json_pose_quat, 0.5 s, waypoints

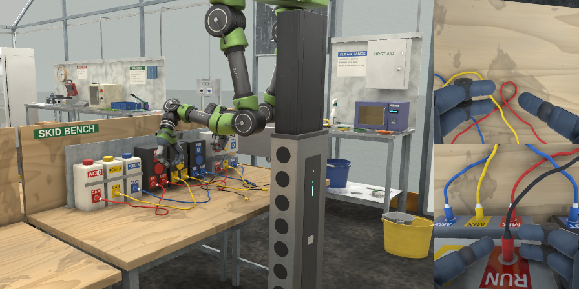R 529 -277 159, 2 -8 -100, -7 99 -8, 25, tips 0 -21 130, 12 20 131, -12 20 131. L 263 333 203, -26 0 -97, 0 100 0, 24, tips 0 21 130, 12 -20 130, -12 -20 130. Base. Camera -920 1420 546, 65 -74 -16, -75 -66 0
{"right": {"position": [0.529, -0.277, 0.159], "rotation": [0.008, -0.033, 0.999, -0.042], "gripper": 0.025, "thumb": [0.000, -0.021, 0.130], "index": [0.012, 0.020, 0.131], "middle": [-0.012, 0.020, 0.131]}, "left": {"position": [0.263, 0.333, 0.203], "rotation": [0.129, 0.000, -0.992, 0.001], "gripper": 0.024, "thumb": [0.000, 0.021, 0.130], "index": [0.012, -0.020, 0.130], "middle": [-0.012, -0.020, 0.130]}, "base": [0.000, 0.000, 0.000]}

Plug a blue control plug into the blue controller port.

{"right": {"position": [0.449, -0.300, 0.189], "rotation": [0.040, 0.069, 0.996, -0.038], "thumb": [0.000, -0.022, 0.130], "index": [0.012, 0.020, 0.130]}, "left": {"position": [0.262, 0.333, 0.203], "thumb": [0.000, 0.021, 0.129], "middle": [-0.012, -0.021, 0.131]}}
